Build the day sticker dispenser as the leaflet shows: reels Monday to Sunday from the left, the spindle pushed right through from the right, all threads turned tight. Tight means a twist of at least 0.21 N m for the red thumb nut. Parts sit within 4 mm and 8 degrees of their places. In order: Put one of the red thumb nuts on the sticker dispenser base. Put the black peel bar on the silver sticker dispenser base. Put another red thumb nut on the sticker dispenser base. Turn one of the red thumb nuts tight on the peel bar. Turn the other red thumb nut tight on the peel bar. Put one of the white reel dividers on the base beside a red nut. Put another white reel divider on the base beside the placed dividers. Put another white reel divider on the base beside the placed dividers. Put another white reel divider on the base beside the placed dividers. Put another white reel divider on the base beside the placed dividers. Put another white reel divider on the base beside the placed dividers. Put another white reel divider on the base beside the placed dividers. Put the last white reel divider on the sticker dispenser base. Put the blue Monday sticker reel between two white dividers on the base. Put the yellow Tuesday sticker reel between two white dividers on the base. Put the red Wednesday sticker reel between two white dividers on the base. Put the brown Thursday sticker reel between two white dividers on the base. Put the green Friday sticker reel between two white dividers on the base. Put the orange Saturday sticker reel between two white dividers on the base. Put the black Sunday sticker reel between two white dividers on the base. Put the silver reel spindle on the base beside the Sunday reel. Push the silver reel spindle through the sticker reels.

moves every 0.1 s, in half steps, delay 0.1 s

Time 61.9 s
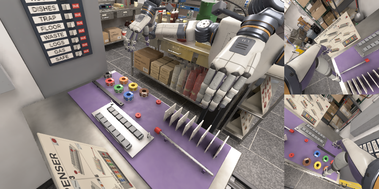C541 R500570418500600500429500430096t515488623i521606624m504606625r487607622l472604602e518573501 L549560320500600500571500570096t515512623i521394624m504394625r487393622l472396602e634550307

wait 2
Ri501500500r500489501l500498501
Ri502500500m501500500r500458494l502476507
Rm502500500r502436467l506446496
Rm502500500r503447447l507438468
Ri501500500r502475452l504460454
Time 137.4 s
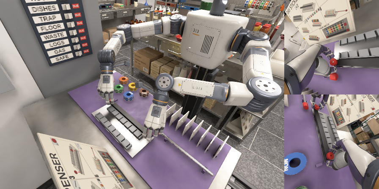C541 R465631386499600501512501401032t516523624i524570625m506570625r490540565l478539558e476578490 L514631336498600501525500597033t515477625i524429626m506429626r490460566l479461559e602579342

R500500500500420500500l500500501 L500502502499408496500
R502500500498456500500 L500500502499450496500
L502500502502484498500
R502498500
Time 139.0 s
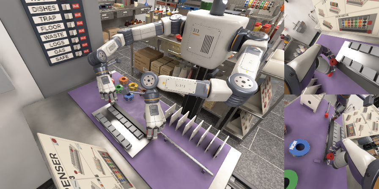C541 R465631386500600500538500407020t515529624i524563626m506565625r490540564l479539557e476579487 L514631336500600500491500600021t515471625i524435626m506436626r490460564l479461557e596580345

R498500500500584500500r500500497 L500502498500602500500t502478492i498511496m499511495r500500497l501499498e585484454
R498500500500584500500m499484493l500500498 L500502498500602502500t502475491i498512496m499512495l501499498
R498500500500582500500i497486495r500500497l500500498e498492511 L498502500502600500500t503472489i497514495m499513494r500500497l501499498
R498500500500586500500 L500502500502604500500t503471489m500514494r500499497l500500498
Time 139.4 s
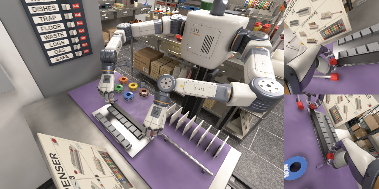C541 R465631386500600500482500402019t515530624i525563625m506566626r490540561l479540555e475575492 L514631336500600500557500582021t515471624i524435625m505436625r490460561l479460555e611578338

R496500501500586500500r500501497l500501498 L500502500502604502500l500500498e555476480
R496500503500580502500 L500502500502596502500t502472489r500499497l500500498
R496500503500574502500 L498500500500588502500
R496500503500570500500m500484493r500501498l500501499 L498500502500584502500
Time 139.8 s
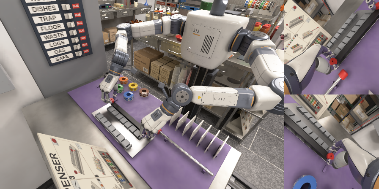C541 R465631386500600500433500426020t515530624i524563625m505565626r490541558l479540552e476577487 L514631336500600500596499528020t518470624i524435625m505437625r490459558l479460552e620575335

R497500505500570500500 L498500502500582502500t498474490m501512495r500499499l500499499
R497500505502570500500 L498500502500582500500t496479493i499512496m501510496
R497500505502568500500r499501499l500501499e512500445 L499500504500580500500t495476492i499514496m501511496
R497500507502564500500 L499500506500574500500t495474490i498515495m500512495r499499499
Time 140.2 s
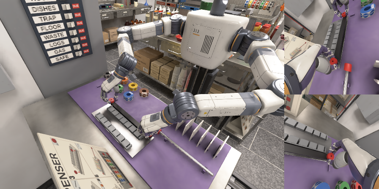C541 R465631385500600499407500464019t512530624i524562625m506566626r490542556l478541551e478578477 L514631335500600500596500473020t519471624i524434625m506437625r490458557l478459551e616578336

R497500507502558500500t509528489r499501499 L499500506500562500500t495472489i497516495
R498500509502544500500 L501500506500544500500t494472489i497515495m500513494
R498500509502530500500 L501500504500528500500t493472489i498514496
Rt512528489m500482492r500501500
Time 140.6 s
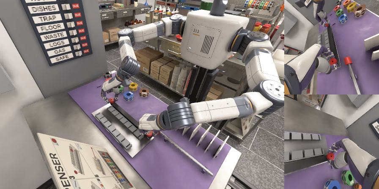C541 R465631385500600499400500497018t510530624i525562625m506566626r490543556l478542551e480579470 L514631336500600501580501440019t521470624i523436625m506437625r490457556l478459551e609580339

Lt491472489
Rt514527489i496487495
Lt490472489
Rt512523492i497489496m499485494 Lt495478492i499511497m500510496
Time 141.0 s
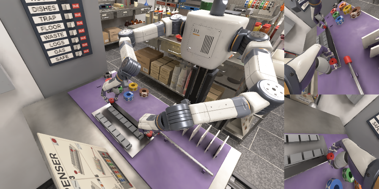C541 R465631385499600500400499500018t510530624i526561625m507566626r490543556l478542551e481579469 L514631336500600501578500438019t521470624i523436625m506437625r490457556l478459551e609580339

Rt504509498i498496499m500494498 Lt496491498i500504499m500504499
Rt499499500i500501500m500501500 Lt500501500i500499500m500499500
Rt499497500i500503500m500503500 Lt500503500i500497500m500497500
Rt500496500i500505500m500505500 Lt499505500i499495500m500495500
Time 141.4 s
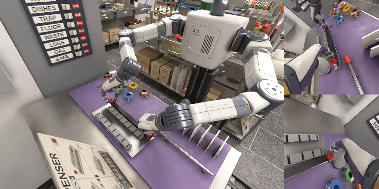C541 R465631386499600500400499500022t509528624i526563625m507567626r490543556l478542551e481579469 L514631336500600501578500438022t522472625i524435626m505436625r490457556l478459551e608580339

Rt503489500i500511500m500510500r500499502l500499501 Lt496510500i500490500m500489500r500502503l501502502
Rt505490500i498512500m500506500r500498506l501497503 Lt494509500i500492500m501491500r500502506l500502505
Rt505494500i498508500r500498504l501498506 Lt495505500r500501504l501502505
Rt503499500i498502500r500499507l501499504 Li500499500r500500503l500501503
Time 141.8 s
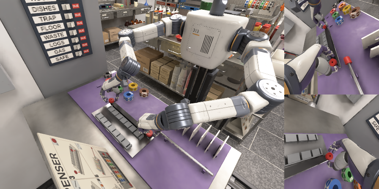C541 R465631387500600500400500501042t513518624i526575625m507575626r490542559l478540553e481579469 L513632336500600501578500437040t518481625i524426626m506426625r490459560l478461554e608580339

Rr500499505l500500502 Lr500500502l500500502
R500498500r500499505l500500502 L500496500t499499500l500500502
R500480500i499499500r500500502 L500478500r500500502
R500458500t500501500r500500501 L500458498r500500502l501500502
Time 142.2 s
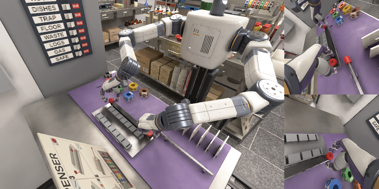C541 R465631386500600500400500501041t515519624i524575625m507575626r490540565l478540557e480579469 L514631336500600501578500437041t516481625i524426626m506425625r490459563l478461557e608580339

R500446500l500500502 L500448498r500500502e501470494
R502452500 L500452500r500500502l501500502
R500470500 L500468502
R500488500l501500501 L500486500
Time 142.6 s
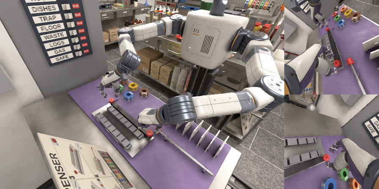C541 R465621386500600500400500501040t515519624i523574625m507575626r490540566l478540559e480575469 L514622336500600500578500437040t515481625i524426626m506425625r490459565l479461559e609575338

Lr500501501
Rl501499501
hold
hold
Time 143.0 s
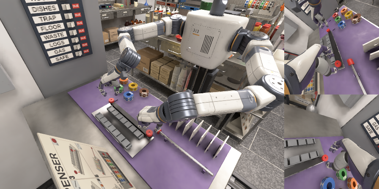C541 R465621386500600500400500501040t515519624i523574625m507575626r490540566l479539560e480575469 L514621336500600501578500437040t515481625i524426626m506425625r490460566l479461560e609575338

hold
R500498500
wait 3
Lt500501500i500499500m500501500
Lt500507501i499492501m499510495
Lt500517501i496480501m499525479
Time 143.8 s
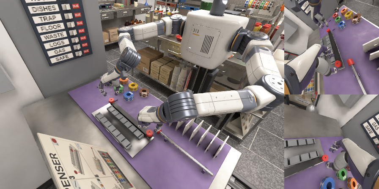C541 R465621386500600500400500501040t515519624i523574625m507575626r490540566l479539560e480575469 L514621336500600501578500437041t515481625i523425626m506426625r490460566l479461560e609575338

Lt500526500i495477500m499527464
Lt500525498i494480498m500520459
Li495486497m500508472
Lm501502485
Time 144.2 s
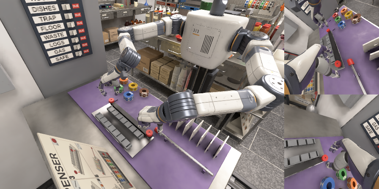C541 R465621386500600500400500501040t515519624i523574625m507575626r490540566l479539560e480575469 L514621336500600501578500437065t515508624i518400626m505456585r490460566l479461560e609575338

Lm501501494
Lm501500497
hold
hold
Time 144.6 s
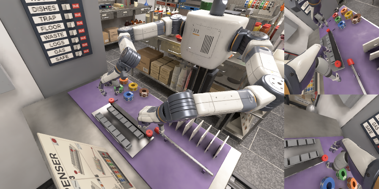C541 R465621386500600500400500501040t515519624i523574625m507575626r490540566l479539560e480575469 L514621336500600501578500437071t515512623i516396624m507456575r490460566l479461560e609575338

hold
R497496507500488500500t500494500i500506500m500505500 L507500507498502502500t500490501i499506501
R494492513500476500500t500484500i500516500m500515500 L513498514494502503500t500484501i499512501
R492488522500466500500 L518496519495502505500t500485501i500512501
R492488524500462500500e483484560 L516496521495502505500t500488500
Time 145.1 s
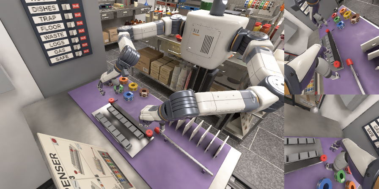C541 R464619389500600500401500487065t515507624i523587626m507587626r490540566l479539560e478574475 L515620338498600498577500436051t515498624i515408626m507456575r490460566l479461560e612575337

R490488524500458500500 L518498521495502505500t500487500i500508499
R490488522500458500500 L518498521495502505500t500486500i500510500
R490488524500458500500 L521496525493502507500t500487500i500511500
R490488524500458498500 L523496526493502507500t500490500i500512500
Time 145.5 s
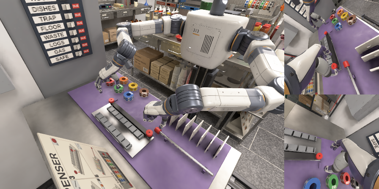C541 R462617393499600501409500459072t515503624i523590625m507590626r490540566l479539560e475572487 L519620342494600494576501435031t515483624i515418626m507456575r490460566l479461560e619575335

R490488524500458498500 L526496530493502507500t500492500i500511500
R490488524500458500500 L526496530493504507500t500492500i500512500
R490488524498458500500 L525496528493504507500t500491500i500513500e535494494
R490486524498458500500 L525496528493502507500t500499500i500505500e533490494
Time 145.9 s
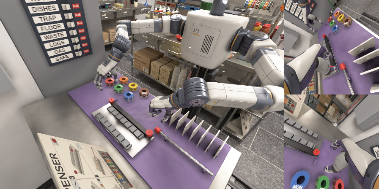C541 R460614398499600500424500435072t515503624i523590625m507590626r490540566l479539560e474571498 L524619348489599489575501434014t515473625i515432626m507456575r490460566l479461560e627575334

R490486524500458498500 L523496528491502508500t501492498i501509498m500500498r500500499l500500499
R490486522500458500500 L524496530491504508500t500496500i500504500m500500499r500499500
R490488522500458500500 L525496528493504507500t500496500
R490488524500458500500 L525496528493502505500
